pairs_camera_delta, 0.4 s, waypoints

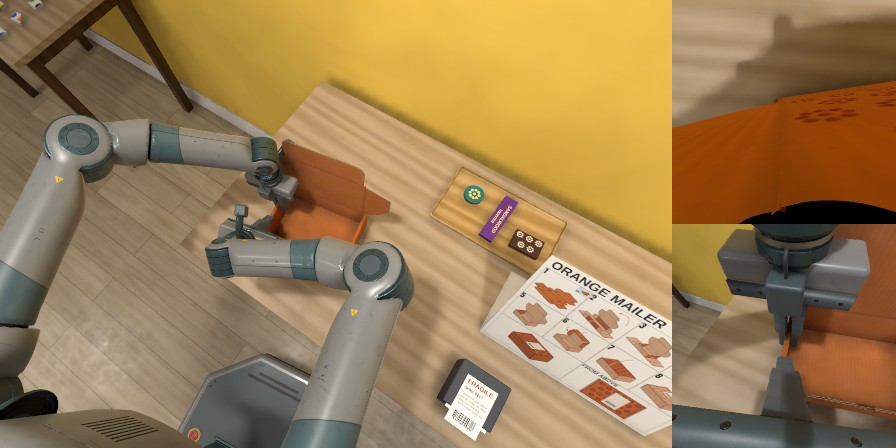R -182 -8 1031, 17 -30 94, 94 34 -7, 0. L -155 -55 1097, 4 37 93, 91 37 -19, 9. Base. Camera 1042, -4 -37 -93

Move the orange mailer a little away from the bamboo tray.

R: position x=+11 y=-6 z=-17 rotation rx=-4.5 ry=+1.2 rz=+1.6 | L: position x=-1 y=+0 z=-1 rotation rx=-0.1 ry=+0.0 rz=+0.0 grip=-9 | base forward=+0 left=+0 turn_left=+0.0
